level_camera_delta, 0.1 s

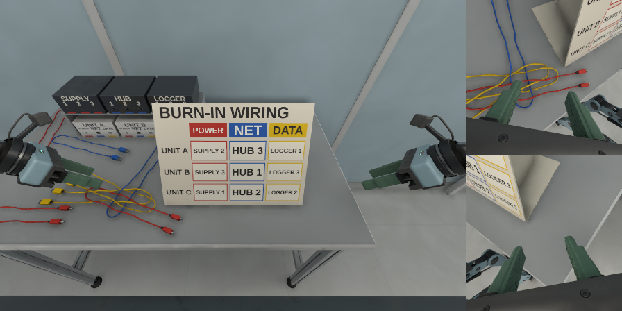R 340 391 277, -49 84 25, 71 20 68, 56. L -347 387 280, 48 83 26, 71 -20 -67, 61. Base. Head 0 48. Camera 548, 0 74 67, 100 0 0

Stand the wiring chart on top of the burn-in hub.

R480521517500479518500 L518520517500522482495 B500500500
